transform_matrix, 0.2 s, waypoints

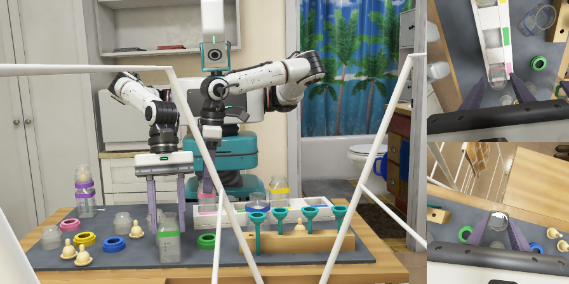R 696 -100 943, 34 5 -94, 13 -99 0, 49. L 482 -26 974, 1 -13 -99, 100 10 0, 63. Base. Camera 1524 50 1285, -98 -5 -18, -4 100 -5
right matrix: 0.933 0.127 0.336 0.696 0.118 -0.992 0.046 -0.100 0.339 -0.003 -0.941 0.943; gripper: 0.049
left matrix: -0.099 0.995 0.014 0.482 0.987 0.100 -0.125 -0.026 -0.126 0.002 -0.992 0.974; gripper: 0.063
base: 0.000 0.000 0.000

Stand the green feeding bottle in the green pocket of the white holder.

right gripper: 0.045
left matrix: -0.134 0.991 0.019 0.489 0.982 0.135 -0.130 -0.021 -0.132 0.001 -0.991 1.008
